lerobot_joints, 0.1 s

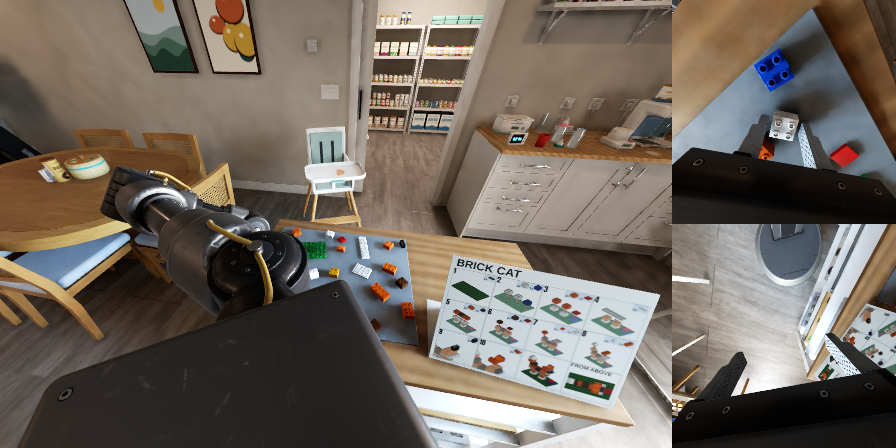R joints 126 22 -93 133 -74 32 -156, 364 -130 369, 0 0 -100, 0 100 0, 110. L joints 89 125 -131 123 -53 -21 88, 63 565 29, 0 0 -100, -12 99 0, 43. Torso joints 804. Base. Head 67 39. Camera 83 79 691, 30 72 -63, 92 -39 0
{"right_j1.pos": 126.1, "right_j2.pos": 22.3, "right_j3.pos": -92.7, "right_j4.pos": 132.5, "right_j5.pos": -74.1, "right_j6.pos": 31.8, "right_j7.pos": -156.0, "right_grip.pos": 100, "left_j1.pos": 89.2, "left_j2.pos": 124.8, "left_j3.pos": -131.2, "left_j4.pos": 123.0, "left_j5.pos": -53.0, "left_j6.pos": -20.9, "left_j7.pos": 87.7, "left_grip.pos": 39, "t1.pos": 803.8, "forward.pos": 0.0, "left.pos": 0.0, "turn_left.pos": 0.0, "pan.pos": 67.1, "tilt.pos": 38.9}

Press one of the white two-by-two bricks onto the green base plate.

{"right_j1.pos": 126.1, "right_j2.pos": 22.3, "right_j3.pos": -92.7, "right_j4.pos": 132.6, "right_j5.pos": -74.1, "right_j6.pos": 31.8, "right_j7.pos": -155.9, "right_grip.pos": 100, "left_j1.pos": 89.2, "left_j2.pos": 124.9, "left_j3.pos": -131.3, "left_j4.pos": 123.2, "left_j5.pos": -53.0, "left_j6.pos": -21.0, "left_j7.pos": 87.7, "left_grip.pos": 3, "t1.pos": 803.8, "forward.pos": 0.0, "left.pos": 0.0, "turn_left.pos": 0.0, "pan.pos": 67.1, "tilt.pos": 38.9}
